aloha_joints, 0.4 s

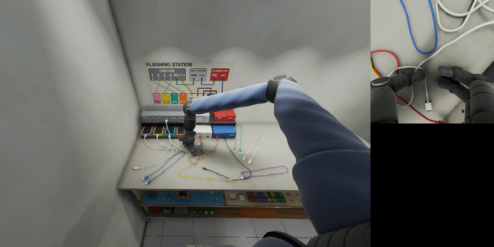R joints 90 31 -113 101 -68 -4 141, 730 -134 4, 0 1 -100, 95 32 0, 24, tips 0 -25 158, 15 21 160, -15 22 160. Torso joints 754. Base. Camera 142 -18 759, 75 -11 -65, -15 -99 0
[1.577, 0.542, -1.965, 1.771, -1.183, -0.072, 2.459, 0.16, 0.000, -0.025, 0.158, 0.015, 0.021, 0.160, -0.015, 0.022, 0.160, 0.754, 0.000, 0.000, 0.000]

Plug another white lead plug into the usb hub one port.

[1.576, 0.578, -1.975, 1.770, -1.172, -0.078, 2.485, 0.18, 0.000, -0.027, 0.160, 0.015, 0.022, 0.160, -0.015, 0.022, 0.160, 0.757, 0.000, 0.000, 0.000]
